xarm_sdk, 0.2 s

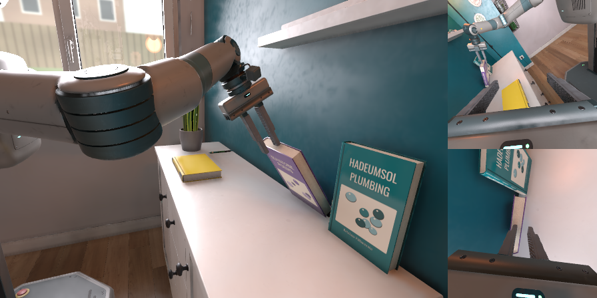R 761 -313 203, 50 -12 -86, -86 0 -50, 28. L 489 264 252, -4 -91 -41, -88 22 -41, 128. Camera 426 -832 361, 35 90 -27, 93 -36 2
right.set_servo_cartesian([761.0, -312.8, 202.8, -149.5, -5.8, -93.5])
right.set_gripper_position(184)
left.set_servo_cartesian([488.7, 264.0, 251.8, -134.8, -54.4, -143.5])
left.set_gripper_position(850)

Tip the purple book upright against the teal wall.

right.set_servo_cartesian([795.0, -311.9, 218.0, -145.3, -9.0, -96.5])
right.set_gripper_position(186)
left.set_servo_cartesian([489.1, 263.8, 251.7, -134.7, -54.4, -143.5])
